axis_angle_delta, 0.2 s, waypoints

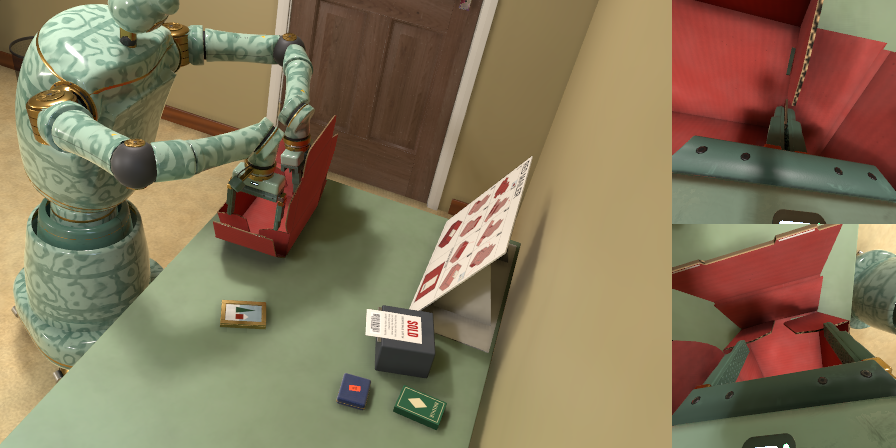R 569 -126 850, -2 -1 -100, -100 -4 2, 105. L 587 113 799, 15 0 -99, -1 100 0, 3. Base. Camera 1064 -1344 1830, -19 78 -59, 93 34 15

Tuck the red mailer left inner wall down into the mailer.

right position: 0.6 0.0 -0.9; rotation: -0.52 -0.85 -0.08 0.8; gripper: 8.7
left position: 0.1 0.0 -0.4; rotation: -0.10 1.00 0.03 0.6; gripper: 0.5
base: 0.0 0.0 0.0
